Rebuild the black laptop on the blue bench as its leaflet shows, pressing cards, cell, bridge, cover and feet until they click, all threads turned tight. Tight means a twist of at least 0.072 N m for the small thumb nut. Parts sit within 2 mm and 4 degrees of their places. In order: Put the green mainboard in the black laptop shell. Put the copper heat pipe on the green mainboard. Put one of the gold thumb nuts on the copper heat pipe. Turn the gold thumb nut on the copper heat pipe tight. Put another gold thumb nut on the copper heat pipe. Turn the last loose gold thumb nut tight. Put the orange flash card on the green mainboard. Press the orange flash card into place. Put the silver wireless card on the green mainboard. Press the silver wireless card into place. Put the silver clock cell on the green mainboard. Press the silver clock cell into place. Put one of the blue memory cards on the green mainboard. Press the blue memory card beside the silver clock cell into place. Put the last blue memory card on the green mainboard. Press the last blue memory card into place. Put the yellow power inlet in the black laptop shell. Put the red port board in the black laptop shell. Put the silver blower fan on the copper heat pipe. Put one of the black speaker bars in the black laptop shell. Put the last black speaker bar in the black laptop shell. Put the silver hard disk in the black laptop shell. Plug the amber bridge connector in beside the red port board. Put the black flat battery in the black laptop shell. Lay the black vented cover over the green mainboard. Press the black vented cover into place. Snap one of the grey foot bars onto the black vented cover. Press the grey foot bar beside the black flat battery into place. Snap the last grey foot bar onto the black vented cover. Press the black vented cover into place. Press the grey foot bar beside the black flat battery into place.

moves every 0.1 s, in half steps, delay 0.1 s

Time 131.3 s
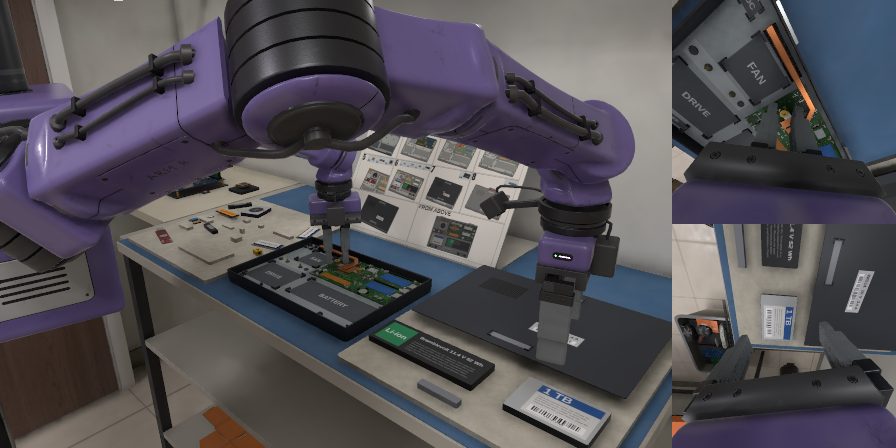C520 R559584378500600500552500585094e495505329 L495605482500600499600500504021e422537517

hold
hold
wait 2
L501502497500500500479
hold
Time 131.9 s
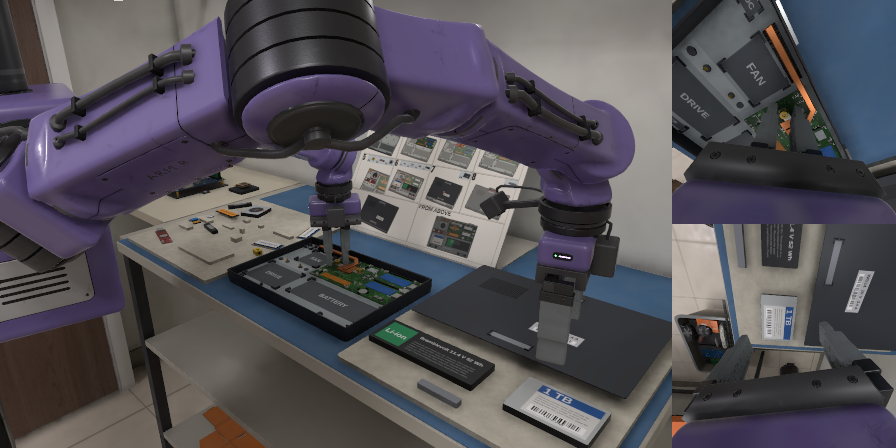C520 R559584378500600500552500585094e495505329 L495605482500600499600500504012e422537517

hold
hold
L502502499500508500500
L502502499500546500500e487518510
L502502499500592500500
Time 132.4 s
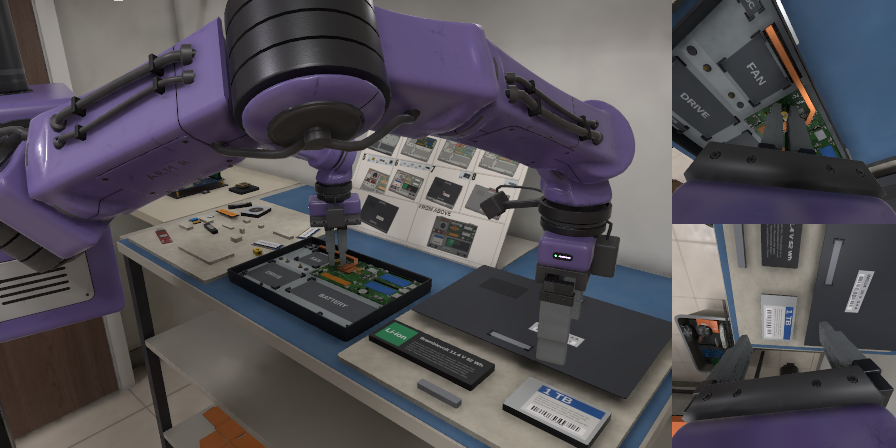C520 R559584378500600500552500585094e495505329 L494605482500600499600500502011e422537517

L502502499500628500500e481528512
L502502499500644500500e484534509
L501502497502650499500
L501502497502652499500e481530511
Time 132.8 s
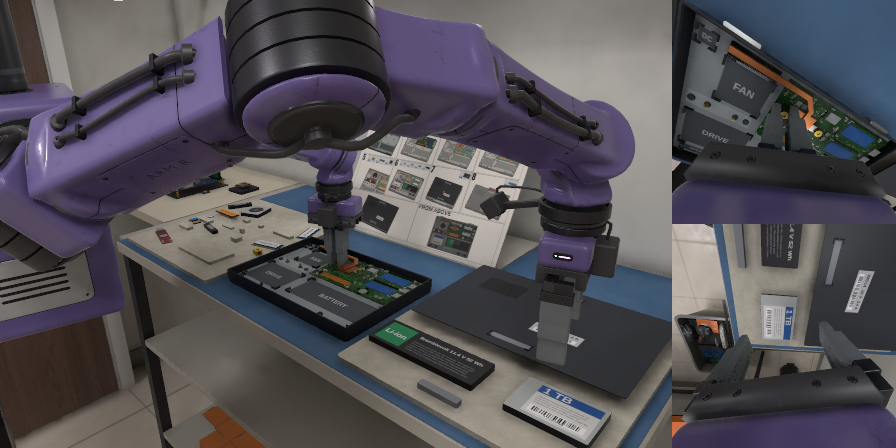C520 R559584378500600500552500585094e495505329 L495605482500600499581500441011e421542517

L501502497500652500500
L502502499500652500500e482532508
L504502498500652500500
L502502499500644500500e480530509
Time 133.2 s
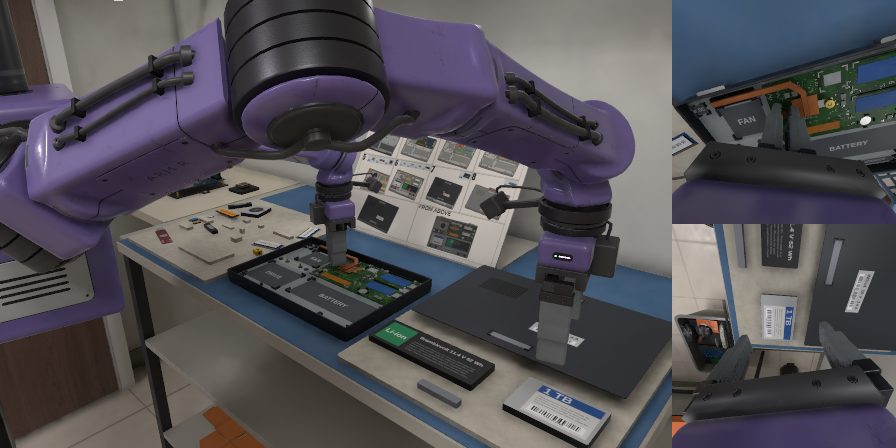C520 R559584378500600500552500585094e495505329 L494605482500600500511500401011e421546516

L502502499500608500500
hold
hold
L502502499500508500500
